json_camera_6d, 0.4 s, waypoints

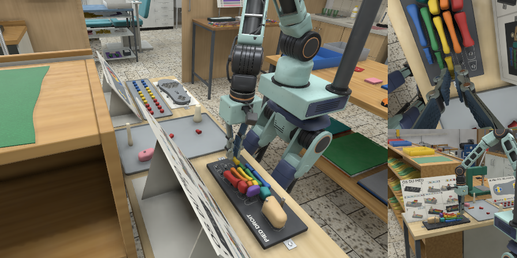R 118 69 732, -3 83 55, -91 21 -35, 10. Base. Camera 1389, 3 -83 -55
{"arm": {"position": [0.118, 0.069, 0.732], "rotation": [0.408, 0.515, -0.754, -0.913, 0.206, -0.353], "gripper": 0.010}, "base": [0.000, 0.000, 0.000]}

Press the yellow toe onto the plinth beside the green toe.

{"arm": {"position": [0.119, 0.073, 0.734], "rotation": [0.413, 0.510, -0.755, -0.910, 0.208, -0.357], "gripper": 0.007}, "base": [0.000, 0.000, 0.000]}
